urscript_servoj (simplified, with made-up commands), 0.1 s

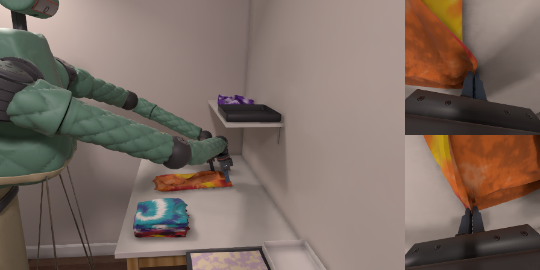R joints 62 -15 -83 45 -132 73 -110, 854 346 819, 24 0 -97, 11 99 2, 4. L joints 55 60 -80 83 67 -55 23, 816 539 796, 25 0 -97, 9 100 2, 3. Torso joints 824. Base. Camera 442 -1033 1472, 18 94 -27, 98 -19 2
right: servoj([1.0771, -0.2579, -1.4546, 0.7794, -2.3048, 1.2778, -1.9229])
right: rq_move(246)
left: servoj([0.9592, 1.0432, -1.3899, 1.4454, 1.1727, -0.9561, 0.4002])
left: rq_move(249)
set_torso([0.824])
set_base([0.000, 0.000, 0.0000])

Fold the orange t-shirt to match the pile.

right: servoj([1.0741, -0.2803, -1.4552, 0.7400, -2.3071, 1.2623, -1.9146])
right: rq_move(242)
left: servoj([0.9580, 1.0411, -1.3910, 1.4434, 1.1719, -0.9555, 0.4004])
left: rq_move(255)
set_base([0.000, 0.000, 0.0001])
